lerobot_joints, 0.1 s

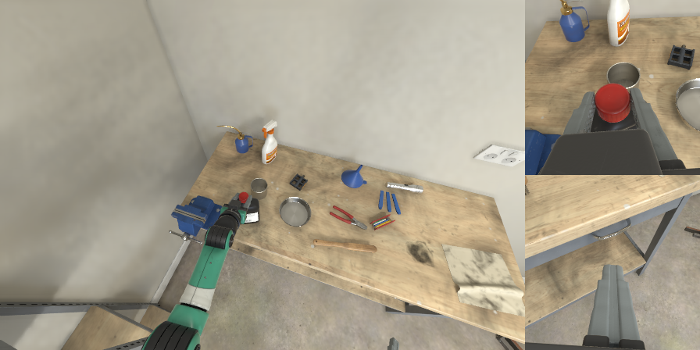R joints 52 -26 89 5 -13 -5, 173 -418 300, 48 -60 -64, -78 -63 0, 0. L joints -11 33 49 1 -27 -1, 610 82 437, 81 -16 -57, -19 -98 0, 39. Torso joints 547. Base. Camera 271 2 1107, 55 1 -83, 2 -100 0
{"right_j1.pos": 52.5, "right_j2.pos": -26.0, "right_j3.pos": 89.0, "right_j4.pos": 4.7, "right_j5.pos": -12.6, "right_j6.pos": -5.2, "right_grip.pos": 0, "left_j1.pos": -10.7, "left_j2.pos": 33.0, "left_j3.pos": 48.8, "left_j4.pos": 0.9, "left_j5.pos": -26.6, "left_j6.pos": -0.8, "left_grip.pos": 48, "t1.pos": 547.3, "forward.pos": 0.0, "left.pos": 0.0, "turn_left.pos": 0.0}

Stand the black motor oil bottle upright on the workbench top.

{"right_j1.pos": 52.2, "right_j2.pos": -26.0, "right_j3.pos": 89.1, "right_j4.pos": 3.9, "right_j5.pos": -12.7, "right_j6.pos": -4.3, "right_grip.pos": 0, "left_j1.pos": -10.7, "left_j2.pos": 32.3, "left_j3.pos": 50.7, "left_j4.pos": 0.8, "left_j5.pos": -27.8, "left_j6.pos": -0.8, "left_grip.pos": 0, "t1.pos": 547.0, "forward.pos": -0.2, "left.pos": 0.1, "turn_left.pos": 0.0}
